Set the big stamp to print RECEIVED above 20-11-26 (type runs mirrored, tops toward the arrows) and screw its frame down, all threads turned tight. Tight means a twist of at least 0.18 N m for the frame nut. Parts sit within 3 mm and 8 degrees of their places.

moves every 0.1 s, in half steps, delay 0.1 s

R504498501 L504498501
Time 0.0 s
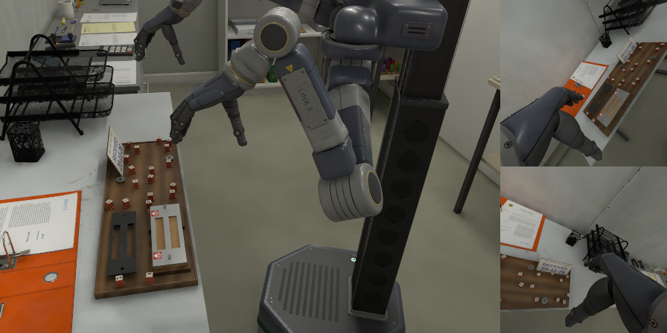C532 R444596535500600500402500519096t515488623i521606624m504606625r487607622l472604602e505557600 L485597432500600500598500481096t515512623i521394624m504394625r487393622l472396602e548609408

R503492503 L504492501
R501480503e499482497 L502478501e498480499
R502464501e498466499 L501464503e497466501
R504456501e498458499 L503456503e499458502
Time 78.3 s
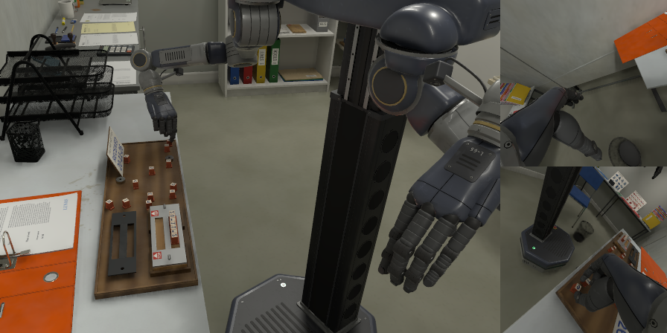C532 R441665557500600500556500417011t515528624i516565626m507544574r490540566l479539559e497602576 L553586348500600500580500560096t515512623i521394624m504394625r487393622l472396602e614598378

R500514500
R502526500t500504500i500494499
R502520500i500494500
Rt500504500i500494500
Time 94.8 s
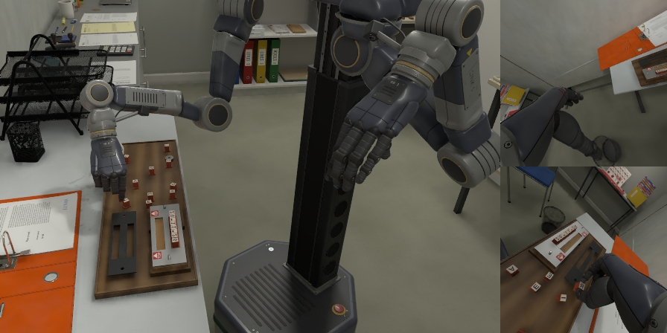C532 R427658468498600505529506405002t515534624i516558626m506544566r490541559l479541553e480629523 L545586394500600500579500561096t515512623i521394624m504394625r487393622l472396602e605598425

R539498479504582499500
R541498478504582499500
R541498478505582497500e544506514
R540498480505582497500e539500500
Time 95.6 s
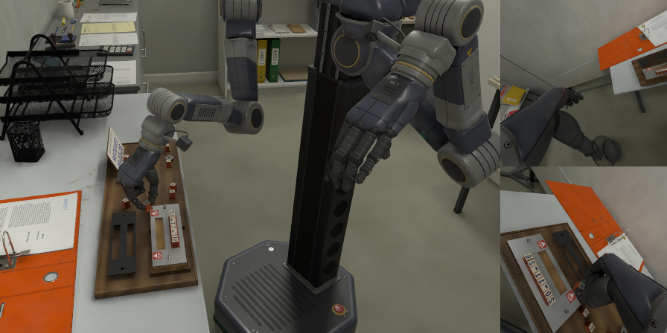C532 R445658458512599509420515442002t515534625i516559626m506544566r490542559l479541553e500634528 L545586394500600500579500561096t515512623i521394624m504394625r487393622l472396602e605598425

R522518495501550496500
R512526503501526498500
R503518505500510500500
hold
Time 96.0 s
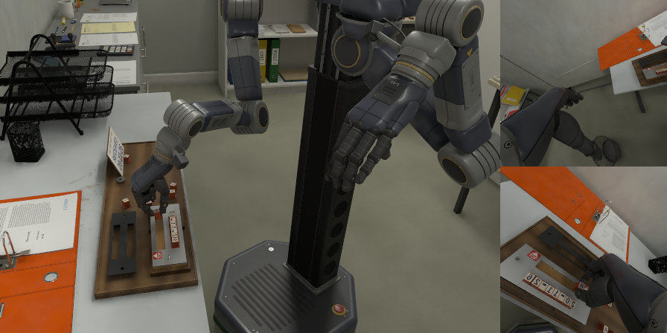C532 R450661456516599504404517478002t516534625i516559626m506544566r490542559l479541553e504632525 L545586394500600500579500561096t515512623i521394624m504394625r487393622l472396602e605598425

hold
hold
R501500502501498498500
R499502504501496496500
R499502504
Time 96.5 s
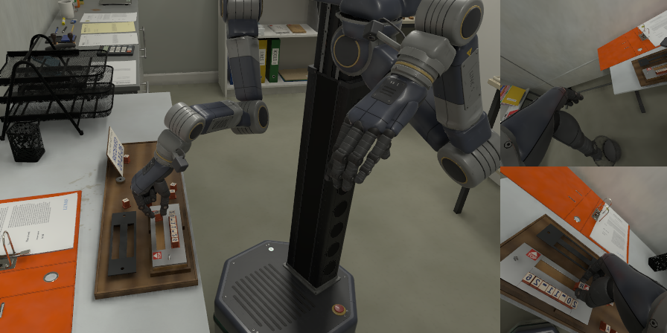C532 R451662456517598504404517478002t516534625i516559626m506544566r490542559l479541553e504632526 L545586394500600500579500561096t515512623i521394624m504394625r487393622l472396602e605598425

R499502504
R499504502
R498504501t500507498
R498502501499500502500
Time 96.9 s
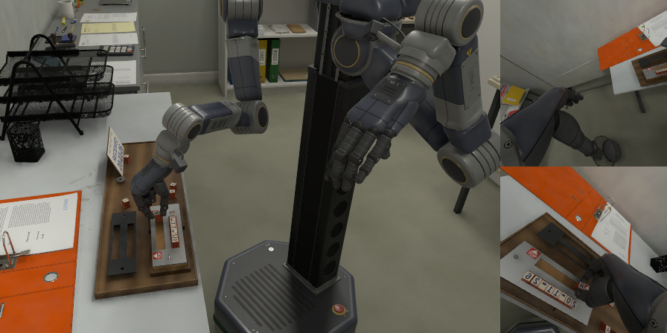C532 R450663456518598505404518477002t516534625i516559626m506544566r490542559l479541553e503632526 L545586394500600500579500561096t515512623i521394624m504394625r487393622l472396602e605598425

R499502504499500504500
R504502507497500512500
R506502510495500517500
R504500507496500514500
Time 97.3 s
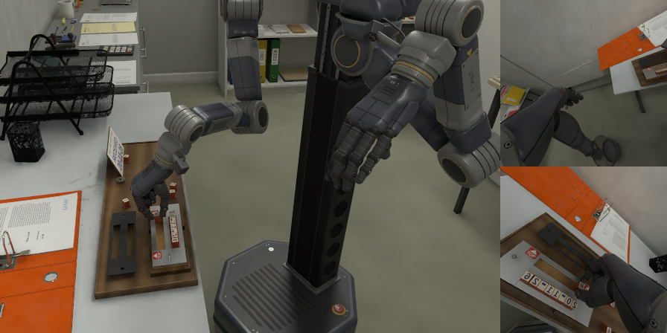C532 R450664457514599504404514477002t515534625i516558626m506544566r490542559l479541553e504633528 L545586394500600500579500561096t515512623i521394624m504394625r487393622l472396602e605598425

hold
hold
R499500502t500505498i501496499
Rt500502500i500499500
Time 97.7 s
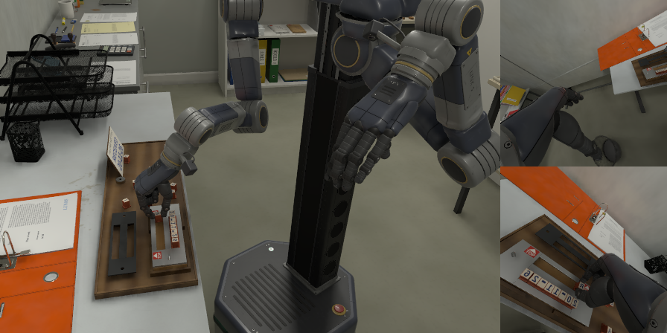C532 R450664457508600503403508477002t515534625i516558626m506544566r490542559l479541553e504634531 L545586394500600500579500561096t515512623i521394624m504394625r487393622l472396602e605598425

Rt500499500i500501500
Rt500498500i499502500
Rt500497500i499503500
Rt500497500i499503500
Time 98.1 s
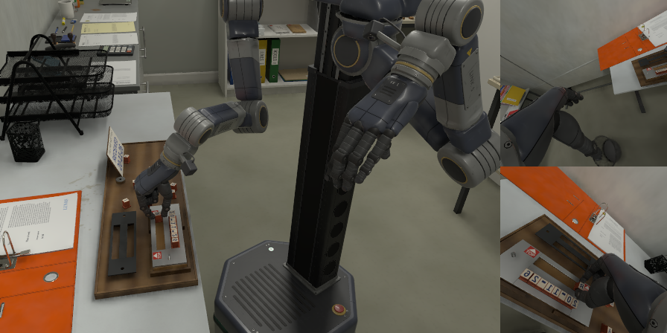C532 R450664457508600503403508477004t515532625i516560626m506544566r490542559l479541553e504634531 L545586394500600500579500561096t515512623i521394624m504394625r487393622l472396602e605598425

hold
Rt500499500m500500502r500499503l500500502
Ri500501500m500501504r500498503
Rt500501500r500498504
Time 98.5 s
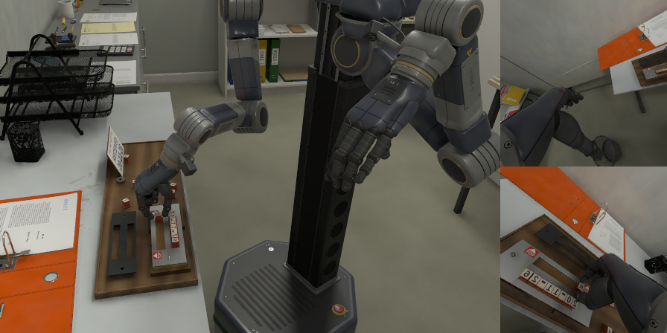C532 R450664457508600503403508477008t515530625i515562626m506544567r490542560l479541554e504634531 L545586394500600500579500561096t515512623i521394624m504394625r487393622l472396602e605598425

R501496502m500501503r500499503l500500502
R499486502m500500502
R497474505m500500502r500500502
R488474530499500502500l500500502
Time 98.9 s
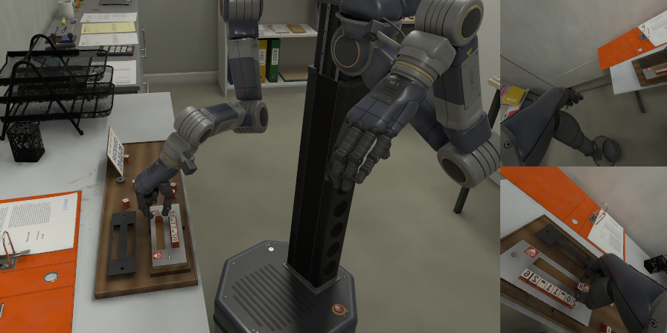C532 R450663457508600503403508477008t515531625i515563626m507545571r490540564l478540556e504634531 L545586394500600500579500561096t515512623i521394624m504394625r487393622l472396602e605598425

R481482559498500506500t500498500i500502500m500500502r500500502
R472490584496500507500r500501501
R469498597496500507500m500499501l501499502
R471510589498500506500m500499501
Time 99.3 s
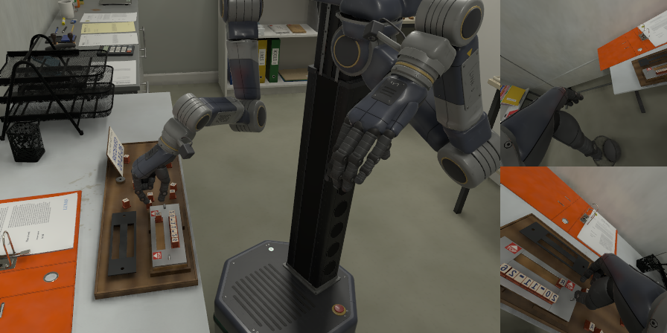C532 R446659468504600501403504477010t515529625i515564626m507545573r490540566l478540558e502637539 L545586394500600500579500561096t515512623i521394624m504394625r487393622l472396602e605598425

R476522570498500506500l500499501
R485528542
R495528517
R501518504
